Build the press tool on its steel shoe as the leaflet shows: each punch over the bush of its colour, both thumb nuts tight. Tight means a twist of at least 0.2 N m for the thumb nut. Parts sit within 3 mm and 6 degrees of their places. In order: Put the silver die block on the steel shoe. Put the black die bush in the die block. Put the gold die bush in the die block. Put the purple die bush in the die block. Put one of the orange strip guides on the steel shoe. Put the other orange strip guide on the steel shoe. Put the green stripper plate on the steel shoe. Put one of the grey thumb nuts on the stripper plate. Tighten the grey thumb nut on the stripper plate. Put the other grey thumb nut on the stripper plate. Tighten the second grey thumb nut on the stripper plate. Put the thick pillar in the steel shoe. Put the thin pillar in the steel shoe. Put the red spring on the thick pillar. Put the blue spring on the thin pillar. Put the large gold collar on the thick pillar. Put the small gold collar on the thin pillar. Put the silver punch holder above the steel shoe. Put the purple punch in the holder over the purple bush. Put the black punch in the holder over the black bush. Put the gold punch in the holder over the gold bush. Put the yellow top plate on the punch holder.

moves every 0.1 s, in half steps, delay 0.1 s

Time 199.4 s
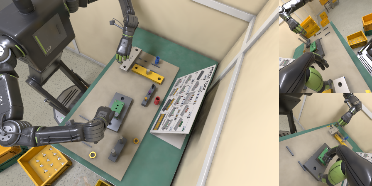C562 R474703321499600500510500599037t515521624i523572625m506572625r490540566l478539559e401664292 L490710423500600500530500595036t515479625i524428626m506428625r490460566l479461560e478656515

R519504524499466498500 L499510556501490502500
R519506524499464498500 L498512555501490502500
R519508524500464500500 L497514553500492500500
R520510523500466500500 L499516552502492499500
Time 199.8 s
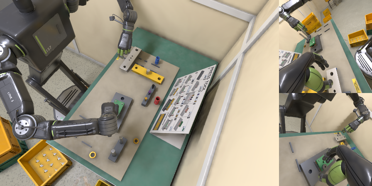C562 R479704326500600500483500599037t515521624i523572625m506572625r490540566l478539559e412664298 L490713435500600499523501597036t515479625i524428626m506428625r490460566l479461560e468653524

R520510523500466500500e553488539 L499520552502492499500
R520512523500464500500 L499524547500492500500
R520516523500464500500 L501534547500492500500
R518522522500466500500 L500544545500494500500
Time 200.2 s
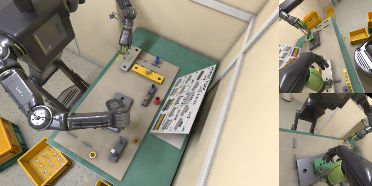C562 R484707331499600500457499590037t515521624i523572625m506572625r490540566l478539559e424663307 L490718447500600500517500599036t515479625i524428626m506428625r490460566l479461560e460649530

R513524518499466498500 L499550543500494500500
R508526516499466498500 L500550540502494499500
R504528512500472500500e528498535 L498542532502494499500
R501528506500480500500e521494525 L495530522
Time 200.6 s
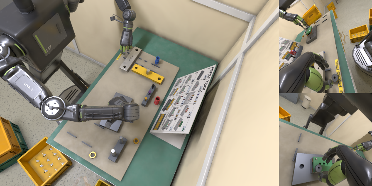C562 R487713336499600500436499577037t515521624i523573625m506572625r490540566l478539559e432663317 L491729456500600500512500599036t515479625i524428626m506428625r490460566l479461560e456648533

R498516501 L496514511
L496502502
hold
hold
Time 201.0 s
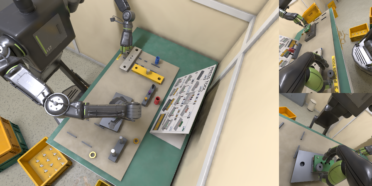C562 R488716336499600500431499572037t515521624i523573625m506572625r490540567l478539559e435662319 L490732458500600500511500599036t515479625i524428626m506428625r490460566l479461560e455648533

hold
R496498502
hold
hold
hold
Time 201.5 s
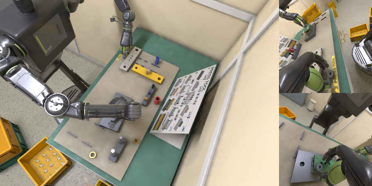C562 R488716336499600500431499573037t515521624i523572625m506572625r490540567l478539559e435662319 L490733458500600500511500599036t515479625i524428626m506428625r490460566l479461560e455648533

R496498497 L496498497
R495500494 L496498496
hold
hold
hold
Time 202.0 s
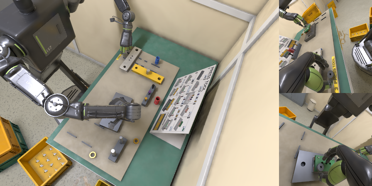C562 R487717336499600500431499573037t515521624i523573625m506572625r490540566l478539559e434663319 L490733458500600500511500599036t515479625i524428626m506428625r490460566l479461560e455648533

R498498501500498500500
R496502500
R496504500
R496506497
R496506497499500498500
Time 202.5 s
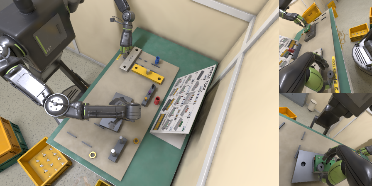C562 R487717336499600500431499572037t515521624i523572625m506572625r490540567l478539559e435663319 L490733458500600500511500599036t515479625i524428626m506428625r490460566l479461560e455648533

R496506497
R495506498
R496506500
R497506499
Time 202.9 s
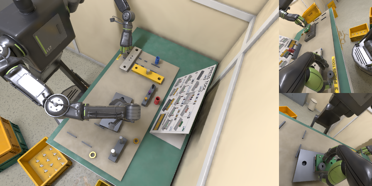C562 R487719335500600500431500572037t515521624i523573625m506572625r490540566l478539559e434664319 L490733458500600500511500599036t515479625i524428626m506428625r490460566l479461560e455648533

R497506499500498500500
R495506498
R495504498
hold
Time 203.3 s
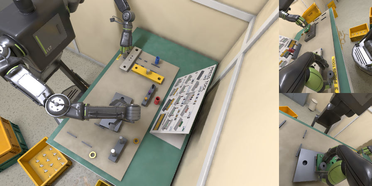C562 R487721335500600500430500571037t515521624i523573625m506572625r490540567l478539559e435664320 L490733458500600500511500599036t515479625i524428626m506428625r490460566l479461560e455648533

R497498499
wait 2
Rt500505500i500496500m500495500
hold
Rt500505500m500495500
